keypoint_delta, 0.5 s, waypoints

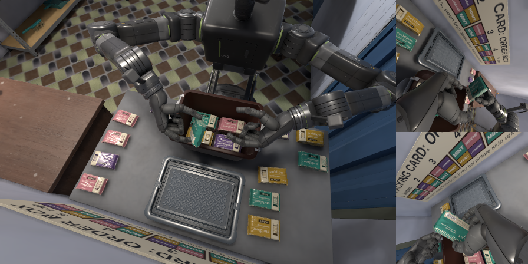R -29 439 219, 93 31 -20, -35 62 -70, 34, tips 14 15 124, 15 81 125, 6 45 63, -10 42 56, -22 42 51. L 86 419 219, -93 -6 35, 30 -68 67, 39, tips 15 -10 125, 15 -84 126, 7 -43 74, -10 -40 66, -22 -39 60. Base. Camera 666, -3 90 42, 100 4 0

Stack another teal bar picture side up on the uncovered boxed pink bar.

R559528545496431472520418495t502526494i503472495m500499501r500500500l500500500 L501501500500495498499496499t500500500i500499500m500500500r500500499l500500500 B500500500
